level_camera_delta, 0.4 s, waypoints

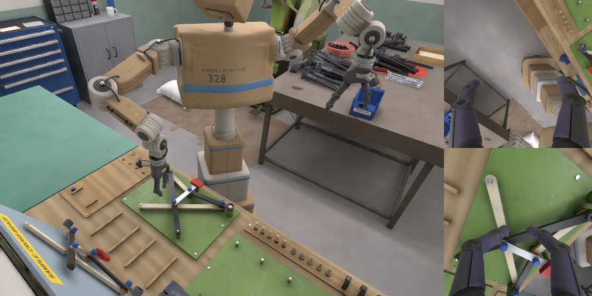R -217 823 780, 0 100 0, 17 0 99, 28, tips 0 -23 146, 0 22 147. L 437 455 828, 0 100 0, -97 0 -24, 126, tips 0 75 146, 0 -74 147. Base. Camera 900, 2 61 79, 100 -3 0

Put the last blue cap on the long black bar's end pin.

R347504523501522500501t500500501i500500500 L499500500500500500500 B500500500
